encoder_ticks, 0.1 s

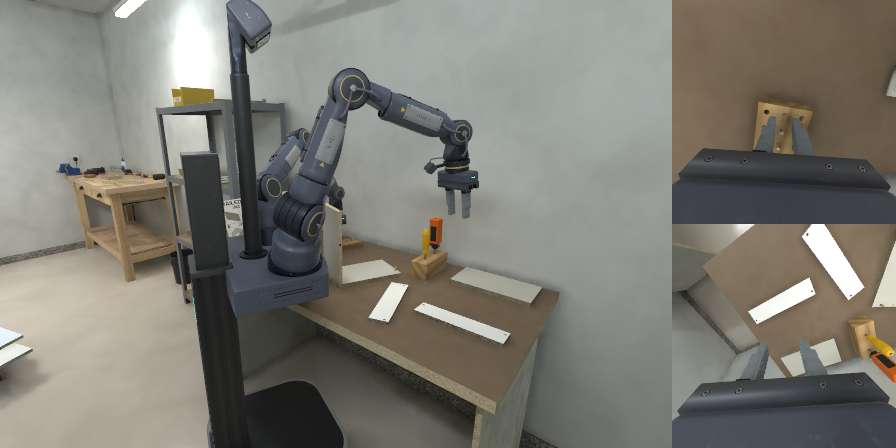R joints -30 26 -50 86 0 63 -16, 502 -326 358, 13 -4 -99, 1 100 -4, 45. L joints 30 48 -1 87 -27 37 2, 467 429 70, 0 0 -100, -20 98 0, 22. Torso joints 582. Base. Camera -224 -1035 597, 41 87 -27, 90 -43 -1
1708,2343,1482,3031,2050,2759,1870,45,2388,2596,2033,3040,1737,2471,2070,22,582,0,0,2048

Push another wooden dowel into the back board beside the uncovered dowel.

1708,2343,1482,3031,2050,2759,1870,45,2393,2623,2027,3032,1733,2450,2071,22,582,0,0,2048
